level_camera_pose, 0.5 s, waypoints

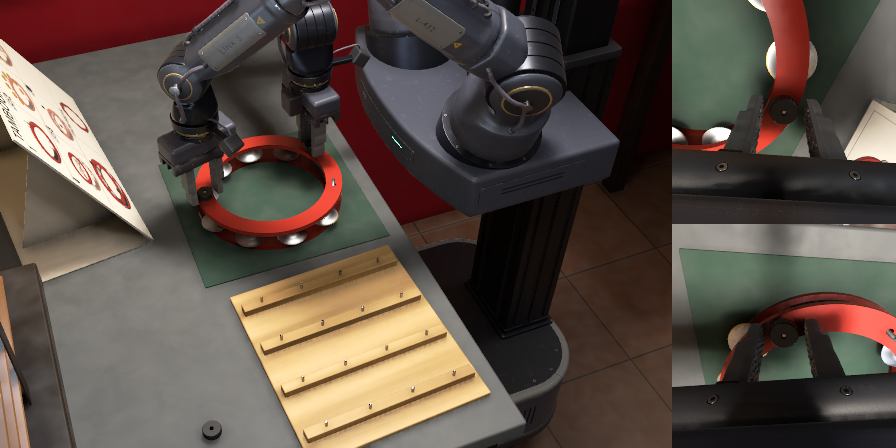R -37 908 1117, 0 100 0, 51 0 -86, 35. L -202 909 996, 0 100 0, -78 0 -63, 35. Camera 1766, 0 70 71, 100 0 0
R491727529500600500551500414035 L450727499500600500422500437035

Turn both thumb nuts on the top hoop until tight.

R491727529500600501555501416000 L450727499500600500425500433000
